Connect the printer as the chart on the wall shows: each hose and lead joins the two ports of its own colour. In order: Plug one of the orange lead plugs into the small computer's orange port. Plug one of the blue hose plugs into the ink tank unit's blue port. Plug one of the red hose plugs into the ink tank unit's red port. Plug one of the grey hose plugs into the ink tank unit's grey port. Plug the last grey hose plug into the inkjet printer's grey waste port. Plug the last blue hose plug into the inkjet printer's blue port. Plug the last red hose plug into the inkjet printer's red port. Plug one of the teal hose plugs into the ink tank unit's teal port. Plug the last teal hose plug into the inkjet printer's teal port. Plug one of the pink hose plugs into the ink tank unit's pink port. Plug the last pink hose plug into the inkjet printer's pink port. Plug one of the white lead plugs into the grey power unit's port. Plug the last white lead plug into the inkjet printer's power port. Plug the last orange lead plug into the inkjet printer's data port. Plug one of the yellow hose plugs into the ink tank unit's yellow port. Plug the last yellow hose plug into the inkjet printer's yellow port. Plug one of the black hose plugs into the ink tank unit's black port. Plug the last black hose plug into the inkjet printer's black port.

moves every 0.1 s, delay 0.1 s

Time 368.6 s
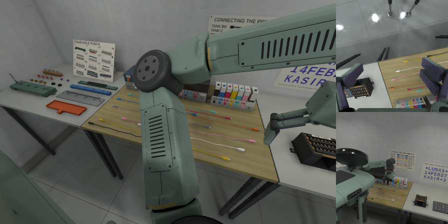C542 R574565292500600500414500551120e496538323 E531542

hold
R501500499
R502500495498499499500
R505499488494497498500
R509499481491495496500e499500500
R512497473487494495500e498499499
R514494465482491494500e498500500
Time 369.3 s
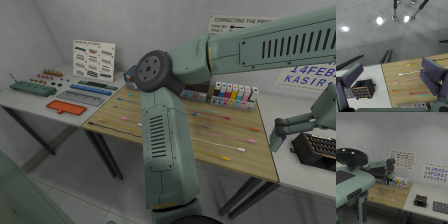C542 R576565287503600492412507547120e497539323 E531542

R516488458478489494500e499501501
R518482453475487495500e500501501
R520474448470484496500e500502500
R520466448466482499500e499503501
R521455448461480501500e499503501
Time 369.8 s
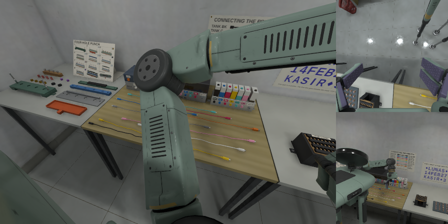C542 R585557264518588456406529518120e497538323 E531542

R522446453459479504500e499503502
R523437459455478508500e499504502
R524431469452478512500e499504502
R526428482451478515500e499505502
R527429496451480518500e499505503
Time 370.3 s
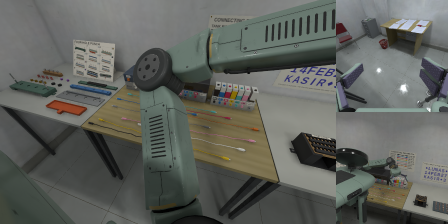C542 R597527240538539416408508461120e497537323 E531542

R529431509449481520500e500505503
R530438521449482521500e500505503
R530449531451484522500
R530459539452486522500
R529471543454488522500
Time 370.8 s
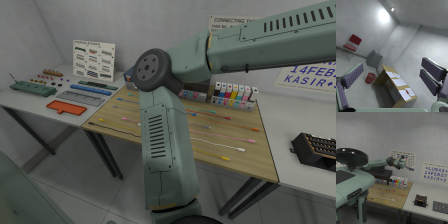C542 R613493246564483425436434460120e496538323 E531542

R527481545457489521500
R524491543461489520500
R519499538465490517500
R516504534469492515500
R513508530474493513500
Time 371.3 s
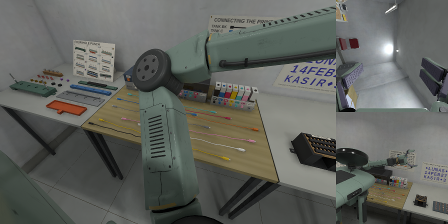C542 R627484268586468461471405515120e496538323 E531542

R510509524480494511500
R507508517485495508500
R504505510490497505500e503503502
R502503505495499503500
hold
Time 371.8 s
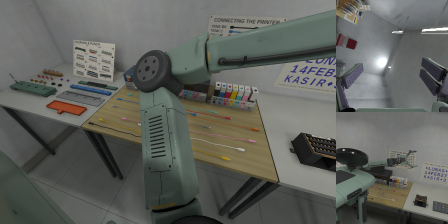C542 R632488280594474480485413547120e496539324 E531542

hold
hold
hold
R500500500499499500500
R501502503497499501500
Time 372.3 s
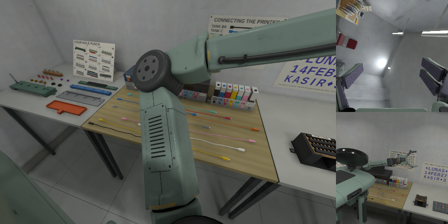C542 R632488280595474481486413548120e496538323 E531542

R503506509492498504500
R505511516485496508500
R506518522479494512500
R507526526473492514500
R505534529468490517500
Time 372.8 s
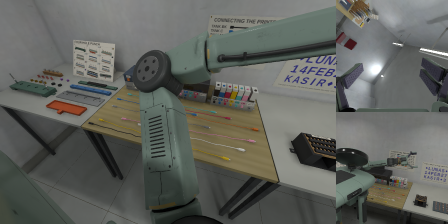C542 R634494288599484494493427568120e496539323 E531542

R501544529464488520500e501501500
R495552527462485523500e500499499
R488561522460483525500e501498499
R480568516460481528500e500497499
R470569508462479529500e501497499
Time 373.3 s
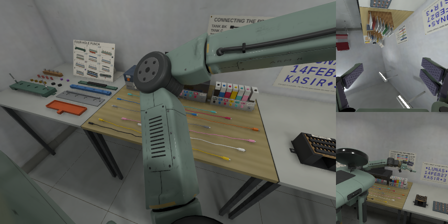C542 R631522302594529516487487598120e496540324 E531542

R460567501464477531500e501496498
R451562494467477532500e502498499
R445553489472478532500e502498499
R442544486476479532500e503497499
R441534484481481532500e503497499
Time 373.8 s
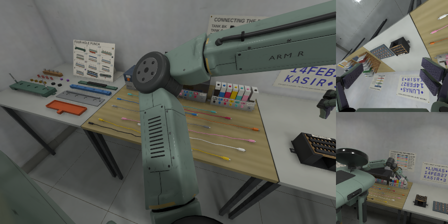C542 R606555300555583513443525578120e496539324 E531542

R444524485486484529500e504497499
R448515486489486526500e503498499
R456508489492489522500e503498500
R467504493495492518500e504498500
R476502495497495513500e504498500
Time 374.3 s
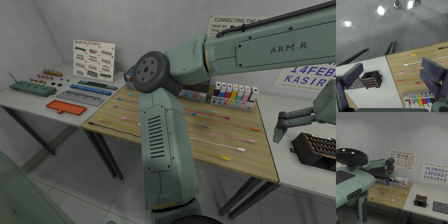C542 R579564293510599502416507554120e496539324 E531542

R488501498499497507500e503499500
R496500499500499503500e502498499
hold
hold
hold
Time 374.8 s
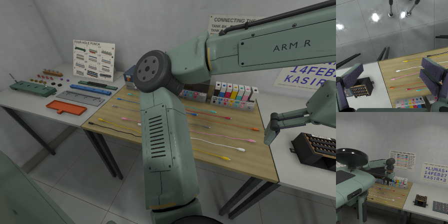C542 R574565292500600500414500550120e496539323 E531542

B502502502
B510507507
B521515515
B531523522
R500501503499500500500 B538530528
B544535533
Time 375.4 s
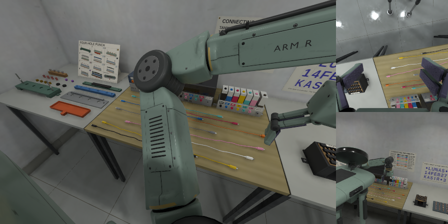C542 R574565292500600501414500550120e496539324 E531541

B547537535
B548538536
B547537535
B544534533
B537529528
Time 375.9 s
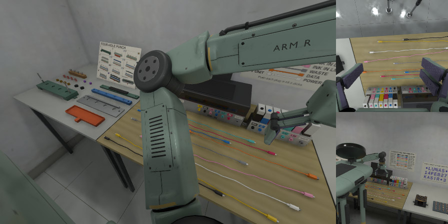C542 R574565292500600500414500550120e494539327 E531542

B529523522
B520515515
B509507507
hold
hold
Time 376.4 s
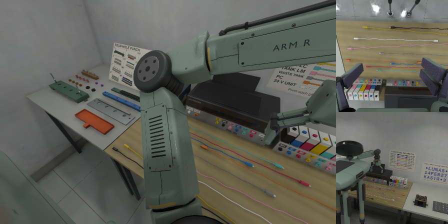C542 R574565292500600499414501550120e496539323 E531542

hold
hold
hold
hold
E496500
E476503
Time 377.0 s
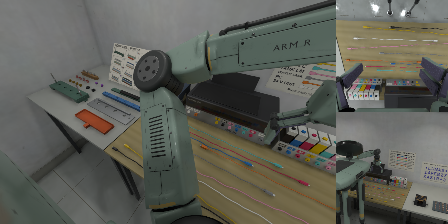C542 R574565292500600500414500550120e496539323 E531542

E446506
E416510
E401511
E407511
E432508
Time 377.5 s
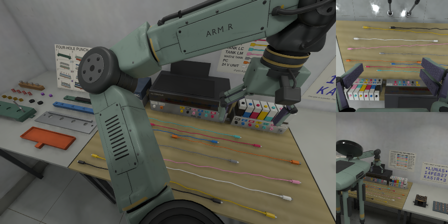C544 R552564311500600500403500523120e469538318 E514543

hold
hold
hold
hold
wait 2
R498502501500499500460
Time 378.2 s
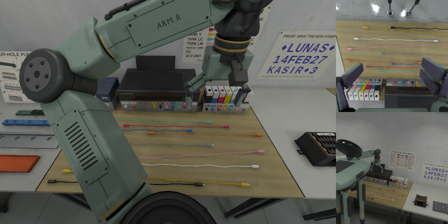C545 R532563321500600500400500500120e449537308 E500545

R490512507500494500460
R480524514500488500460
R470535520500479500460
R464542524500471500460
R461545525500465500460
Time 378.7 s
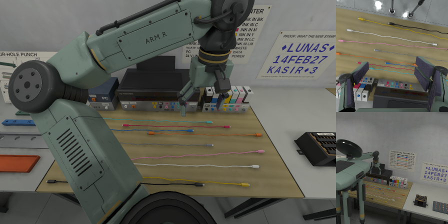C545 R524573326500600500402500481097e442543305 E500545

R462544525500463500462e473513473
R464541524501462500500
R464541523501461500500
R464541524500462500500
R463543525500462501500
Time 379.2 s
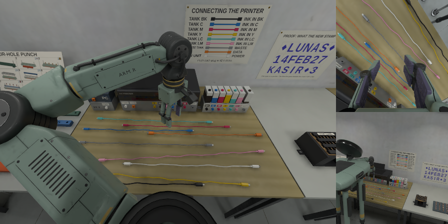C545 R503597339501600500437500422052e428551292 E500545

R463545525501465501500e489511487
R465545524501469500500e491512490
R474541518501478500500
R483536511501487501500
R493520506501494501500
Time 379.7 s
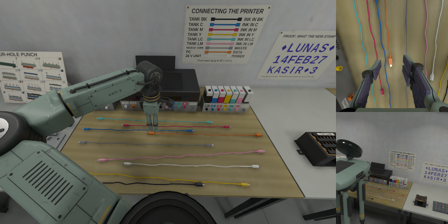C545 R485621351501600499492499400050e422559286 E500545

R498506502
hold
hold
hold
hold
R500508500500500500467
